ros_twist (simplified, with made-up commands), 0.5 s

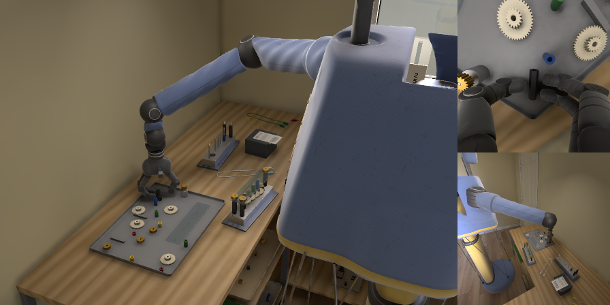R 776 -319 15, 1 0 -100, 81 58 1, 25, tips 0 -25 159, 15 23 160, -15 23 160. Base. Camera -69 1045 1127, 32 -80 -50, -93 -38 1

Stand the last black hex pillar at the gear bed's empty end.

twist: {linear: {x: 0.000, y: 0.001, z: -0.009}, angular: {x: 0.00, y: 0.00, z: 0.00}}
gripper: {position: 0.023}
thumb: {thumb_x: 0.000, thumb_y: 0.007, thumb_z: 0.000}
index: {index_x: 0.000, index_y: -0.005, index_z: 0.000}
middle: {middle_x: 0.000, middle_y: -0.005, middle_z: 0.000}
cmd_vel: {linear: {x: 0.000, y: 0.000}, angular: {z: 0.000}}
